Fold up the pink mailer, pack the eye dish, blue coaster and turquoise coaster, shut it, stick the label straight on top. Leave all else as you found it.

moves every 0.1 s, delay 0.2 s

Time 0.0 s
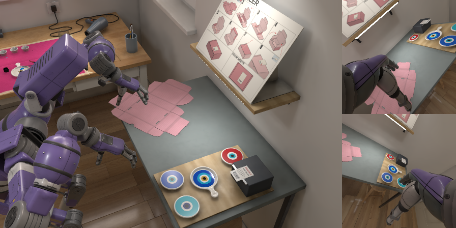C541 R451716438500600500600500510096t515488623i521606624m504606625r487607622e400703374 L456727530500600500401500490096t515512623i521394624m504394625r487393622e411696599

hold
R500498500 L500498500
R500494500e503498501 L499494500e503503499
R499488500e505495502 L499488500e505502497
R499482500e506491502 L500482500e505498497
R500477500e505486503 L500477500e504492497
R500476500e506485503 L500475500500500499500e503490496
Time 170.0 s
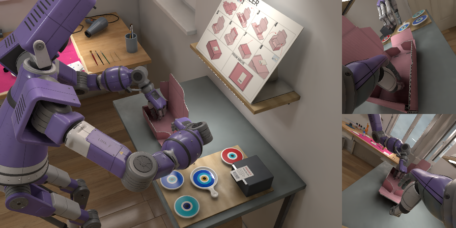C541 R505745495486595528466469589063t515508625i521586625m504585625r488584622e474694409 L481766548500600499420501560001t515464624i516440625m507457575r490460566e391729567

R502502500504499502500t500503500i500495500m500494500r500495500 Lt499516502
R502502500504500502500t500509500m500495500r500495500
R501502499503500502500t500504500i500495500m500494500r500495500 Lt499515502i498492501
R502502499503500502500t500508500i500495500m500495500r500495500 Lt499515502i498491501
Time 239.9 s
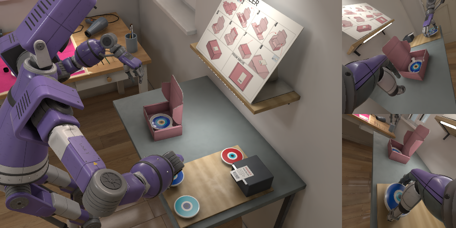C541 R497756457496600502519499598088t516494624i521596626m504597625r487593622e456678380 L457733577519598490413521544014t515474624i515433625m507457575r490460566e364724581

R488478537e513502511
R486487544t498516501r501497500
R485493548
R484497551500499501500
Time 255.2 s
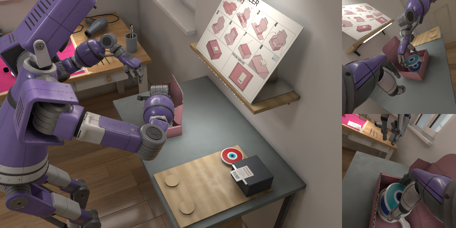C541 R485755543496600501512499599087t515494624i521596625m504597625r488594621e479700444 L457733577519598490413521544014t515474624i515433625m507457575r490460566e364724581

R500513500
R500506500
hold
hold
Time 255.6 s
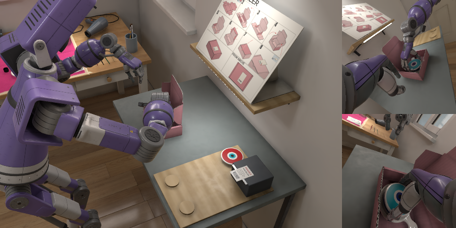C541 R485762543496600502512499599087t515494624i521596625m504597625r488594621e478703445 L457733577519598490413521544014t515474624i515433625m507457575r490460566e364724581

hold
R500500500
R500501500t500512502i500493501m500497500r500497501
Rt500504501i500498500m500499500r500499500
Rt500499500i500501500m500501500r500501500
R500500500t500499500i500502500m500502500r500502500
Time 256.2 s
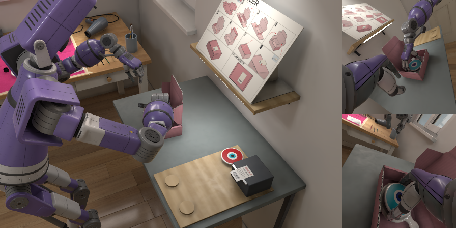C541 R485763543496600502513499599088t515494624i521596625m504597625r487594622e477703445 L457733577519598490413521544014t515474624i515433625m507457575r490460566e364724581

Rt500499500i500502500m500502500r500503500
Rt500498500i500502500m500503500r500503500
Rt500495499i500503500m500506500r500507500
Rt500497499r500509500
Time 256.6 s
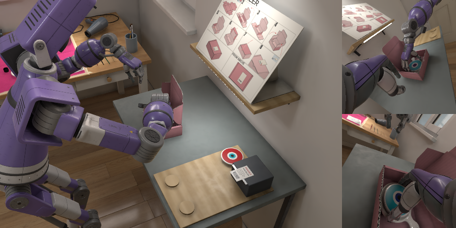C541 R485763543496600502512499599092t515492624i521598625m504599625r487596621e477703445 L457733577519598490413521544014t515474624i515433625m507457575r490460566e364724581

Rt500499500i500503500
Ri500504499
hold
Rt500501500
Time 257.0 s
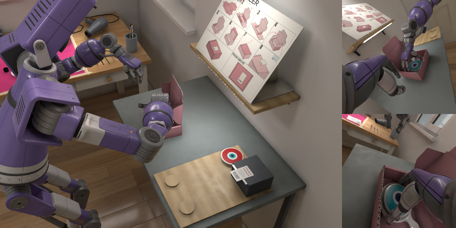C541 R485763543496600502512499599096t515489623i521603625m504605625r487605622e477703445 L457733577519598490413521544014t515474624i515433625m507457575r490460566e364724581

R500499500
R500491500
R500480500
R500468499500502500500
R499459499500504500500t500503501i500501500m500497500r500497500e509481495
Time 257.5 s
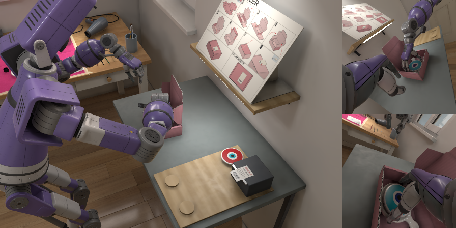C541 R485761543497600502512499599096t515489623i521605624m504605625r487605622e478702445 L457733577519598490413521544014t515474624i515433625m507457575r490460566e364724581

R496458498501509499500i500499501m500496500r500496500
R494459496501514498500t500505501i500496501m500495500r500495500
R493463494502518498500t500504500i500496501m500496500r500496500
R494464495502518498500t500506500i500496500m500495500r500495500
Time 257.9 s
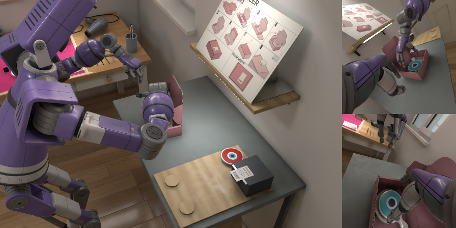C541 R484745542498600503522498598096t515492624i521605624m504602625r487602621e481696442 L457733577519598490413521544014t515474624i515433625m507457575r490460566e364723581

R494463495502518498500i500500499m500495500r500495500
R496461496502518498500t500505500i500499498m500495500r500495500
R500458497502518498500t500504500i500497498m500495500r500495500e506483509
R503456498502518497500t500506500i500496498m500495500r500495500
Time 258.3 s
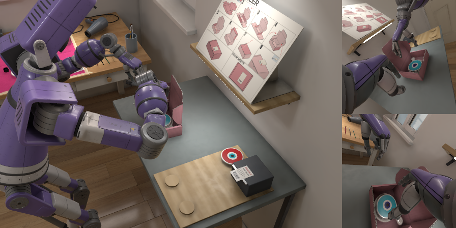C541 R481730540502600506545494589083t515498624i521595627m504596625r487596621e482693442 L457733577519598490413521544014t515474624i515433625m507457575r490460566e364724581

R507454499502518497500t500505500m500495500r500495500
R512456500503517498500t500506500i500495500m500495500r500495500
R526467504502515498500t500506500i500494500m500495500r500495500
R540480508501513499500t500505500i500492500m500495500r500495500
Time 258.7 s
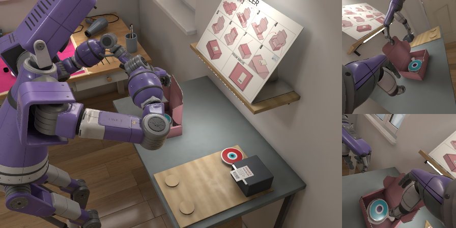C541 R484712539508599509566489574072t515504624i521592625m504590625r487590621e484685447 L457733577519598490413521544014t515474624i515433625m507457575r490460566e364724581

R549494511500509499500t500505500m500495500r500495500e501490509
R548502512500506499500t500505500i500494500m500495500r500495500e500494507
R533505508500503499500t500505500i500495500m500495500r500495500e500497505
Rt500504500i500497500m500499500r500497500
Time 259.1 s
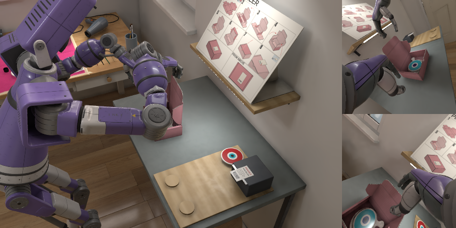C541 R500705543510599508577487562058t515510624i521584625m504583625r487584621e485681451 L457733577519598491413521544014t515474624i515433625m507457575r490460566e364724581

Rt500501500i500498500m500498500
Rt500503500i500498500
Rt500507500i500495500m500497500
Rt500499500i500500501m500499500
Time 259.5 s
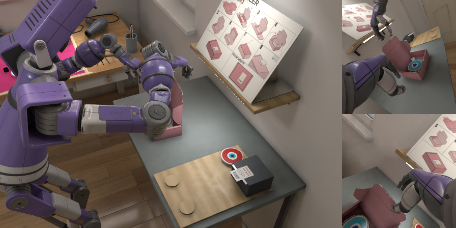C541 R505706544511599508578486561050t515515624i521580625m504580625r488580621e485681452 L457733577519598490413521544014t515474624i515433625m507457575r490460566e364724581

Ri500501500
R500500501m500501500
hold
Ri500501500
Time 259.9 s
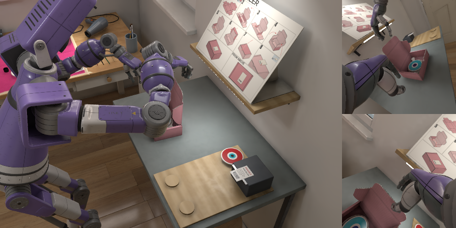C541 R505706544511599508578486561049t515515624i521578626m504579625r488580621e485681452 L457733577519598490413521544014t515474624i515433625m507457575r490460566e364724581

hold
hold
R500510501t500505500i500495500m500495500r500495500
R500520501i500497500m500499500r500494500
R500524501t500502500i500498500m500499500r500498500
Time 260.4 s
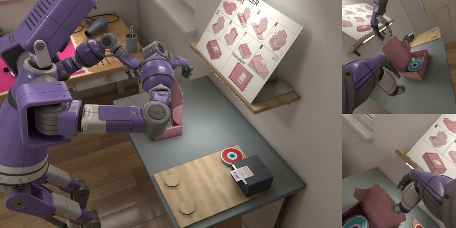C541 R505707544511599509578486561049t515515624i521578625m504578625r488579621e485681452 L457733577519598490413521544014t515474624i515433625m507457575r490460566e364724581

R500519500t500505500i500495500m500495500r500496500
R499517500r500495500
R499513500i500495500
R499509500t500504500i500495500m500495500r500495500
